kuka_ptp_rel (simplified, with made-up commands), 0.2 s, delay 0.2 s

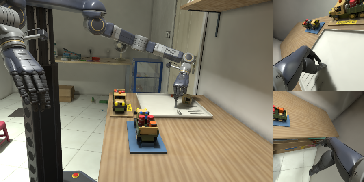R joints 80 40 -65 128 41 -98 16, 400 -287 203, 0 0 -100, 100 0 0, 96, tips 15 -12 123, 21 106 124, 4 106 125, -13 107 122, -28 104 102. L joints 64 73 -92 37 117 -85 -108, 474 469 61, 0 0 -100, -23 97 0, 0, tips 15 -36 125, 16 -58 126, 7 -44 74, -10 -40 66, -21 -39 59. Torso joints 631. Base. Camera 928 -538 387, -57 78 -27, 80 60 6

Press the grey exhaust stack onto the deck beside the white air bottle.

R: PTP_REL {A1 0.07, A2 -0.03, A3 -0.01, A4 0.03, A5 0.01, A6 0.00, A7 -0.04}
L: PTP_REL {A1 0.99, A2 1.02, A3 0.48, A4 2.13, A5 -0.12, A6 -0.57, A7 1.59}
L: SET_middle({middle_x 0.0, middle_y -0.2, middle_z -2.6})
L: SET_ring({ring_x 0.1, ring_y 0.1, ring_z -2.7})
L: SET_little({little_x 0.5, little_y -0.1, little_z -1.7})
